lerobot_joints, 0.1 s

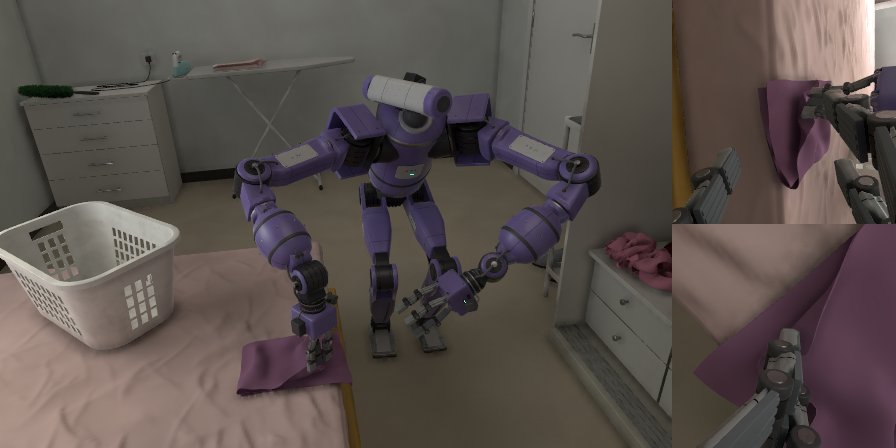R joints 107 86 -87 91 91 -62 84, 649 -360 495, 0 0 -100, -79 -61 0, 0. L joints 117 60 -103 103 26 7 -37, 631 -108 565, 16 -87 -46, 17 -44 88, 70. Torso joints 128. Camera 1687 -349 1375, -90 5 -43, 9 99 -7
{"right_j1.pos": 106.9, "right_j2.pos": 85.7, "right_j3.pos": -87.5, "right_j4.pos": 91.5, "right_j5.pos": 90.7, "right_j6.pos": -61.7, "right_j7.pos": 84.0, "right_grip.pos": 0, "left_j1.pos": 117.1, "left_j2.pos": 60.4, "left_j3.pos": -102.8, "left_j4.pos": 102.6, "left_j5.pos": 25.6, "left_j6.pos": 6.7, "left_j7.pos": -37.1, "left_grip.pos": 55, "t1.pos": 128.0}

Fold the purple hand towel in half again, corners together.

{"right_j1.pos": 107.0, "right_j2.pos": 85.2, "right_j3.pos": -87.4, "right_j4.pos": 91.4, "right_j5.pos": 90.5, "right_j6.pos": -62.0, "right_j7.pos": 83.9, "right_grip.pos": 0, "left_j1.pos": 117.1, "left_j2.pos": 60.4, "left_j3.pos": -102.8, "left_j4.pos": 102.5, "left_j5.pos": 25.6, "left_j6.pos": 6.7, "left_j7.pos": -37.1, "left_grip.pos": 55, "t1.pos": 128.0}
